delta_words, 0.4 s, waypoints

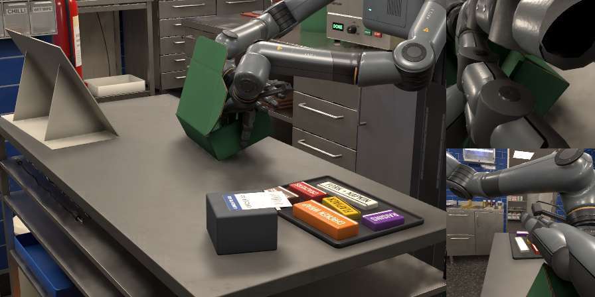R 131 456 1741, 66 71 -23, 8 -37 -93, 28, tips 58 103 74, 33 142 97, 6 153 101, -22 146 95. L 41 520 1707, -1 100 4, 34 4 -94, 5, tips 17 -36 123, 24 -57 123, 6 -58 123, -14 -58 120. Base. Camera 1404, 0 30 95, 100 1 0

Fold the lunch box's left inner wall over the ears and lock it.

R left 2 near 2 tipaway 1 tipright 1 close 1t500500500i500500500r500497503 L left 2 down 11 near 1 tipnear 1 close 5t501488496i500505498m500500500r500499501 B500500500
